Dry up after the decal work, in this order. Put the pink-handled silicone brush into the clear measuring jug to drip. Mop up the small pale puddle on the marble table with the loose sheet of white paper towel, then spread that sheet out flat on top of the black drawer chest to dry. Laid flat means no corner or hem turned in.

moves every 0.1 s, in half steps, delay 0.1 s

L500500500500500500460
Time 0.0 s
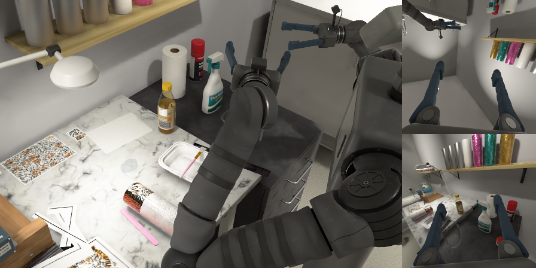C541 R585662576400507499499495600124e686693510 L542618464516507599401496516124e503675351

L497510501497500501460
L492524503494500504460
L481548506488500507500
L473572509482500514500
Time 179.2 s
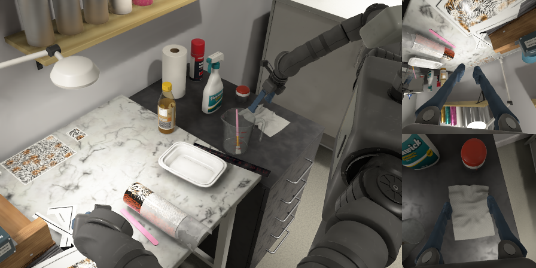C541 R578750589478594525575500567092e655635559 L450693391475571566404476489022e524630289

R506502505493536501500
R508502506493542501500
R508502506491546500500
R509504504491546500500
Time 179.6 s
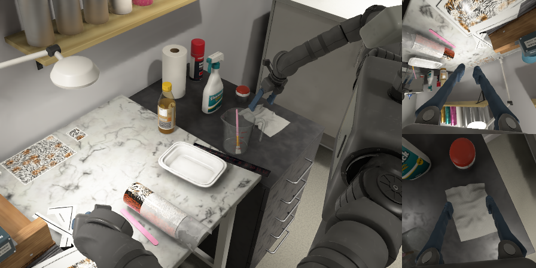C541 R579750589482595526586502552087e655636559 L450693391475571566404476489022e524630289

R511504505491546500500
R511504505491546500500
R510502507493546501500
R508502506493546501500
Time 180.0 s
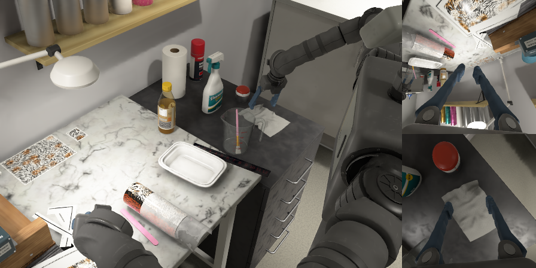C541 R581751590488596525596505527087e654638559 L450693391474571566404476489022e524630289

R508502506493546501500
R509502504491546500500
R511502505491548500500
R511502505491548500500
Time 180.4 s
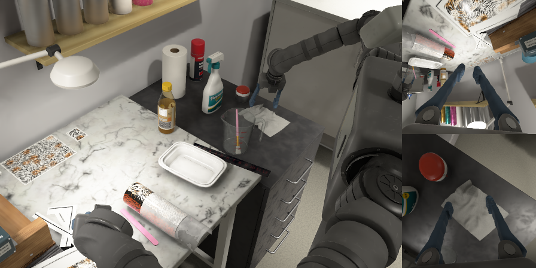C541 R583751592495597522600506498087e653641559 L450693391474571566404476489022e524630289

R509504504491546500500
R509502504491546500500
R509502504493546501500
R509502504493546501500
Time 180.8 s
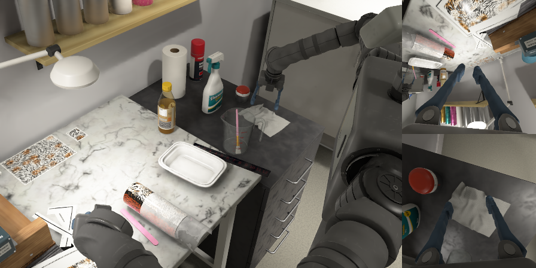C541 R584751592500598518596505471087e652643559 L450693391474571566404476489022e524630289

R509504504490546502500
R509504504490546502500
R508502506491546500500
R509504504491546500500
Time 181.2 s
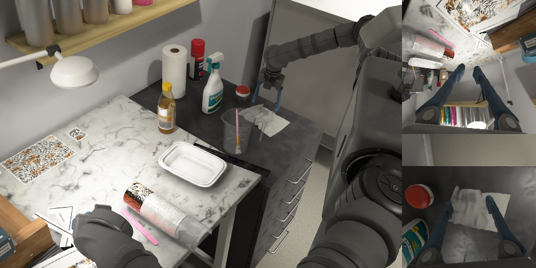C541 R586752593503599513586504450087e652645559 L450693391474571566404476489022e524630289

R507504503491546500500
R505506503493546501500
R505506503493544501500
R507518503496536500500
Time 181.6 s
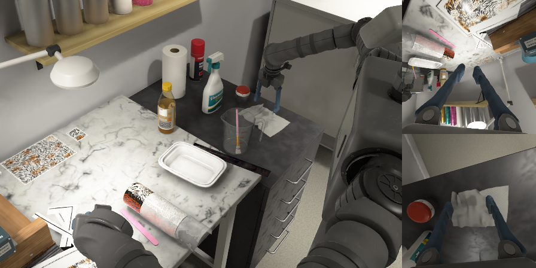C541 R587753594505600507568502427087e650648559 L450693391474571566404476489022e524630289

R507528503496524500500
R505534503
R504530502
R502520501
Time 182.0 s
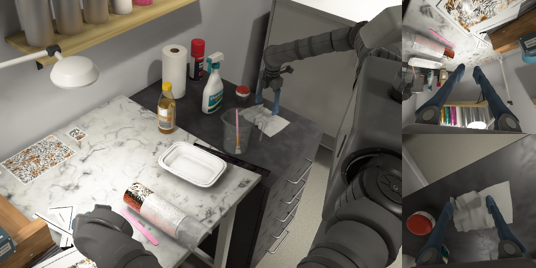C541 R588757594506600504560500420087e649650559 L450693391474571566404476489022e524630289

hold
hold
hold
hold
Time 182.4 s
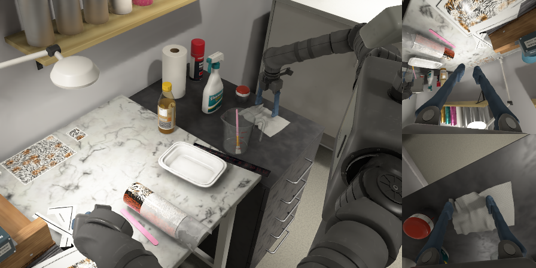C541 R588759594506600504560500420087e649652559 L450693391474571566404476489022e524630289

R500502500
R500508500
R500512500
R500516500
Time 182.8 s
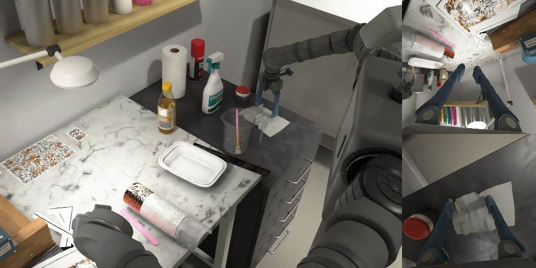C541 R588760594506600504560500420087e649653559 L450693391474571566404476489022e524630289

R500514500
R500516500
R500516500
R500500500
